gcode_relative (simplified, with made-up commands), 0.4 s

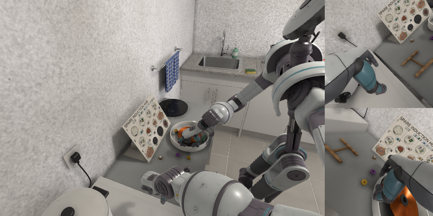R 471 78 850, 1 0 -100, 97 23 1, 19, tips 24 31 133, 25 86 135, 9 54 93. L 522 501 955, 1 0 -100, -95 31 -1, 50, tips 21 -10 153, 21 -106 155, 8 -54 93. Base. Camera 301 879 1702, 33 -76 -56, -93 -37 -4

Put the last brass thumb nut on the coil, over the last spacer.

T1 G91 G1 X-27.7 Y24.7 Z-10.0 A0.2 B0.2 C5.4 S18.7
T2 G91 G1 X0.0 Y0.0 Z0.0 A0.0 B0.0 C0.0 S49.4
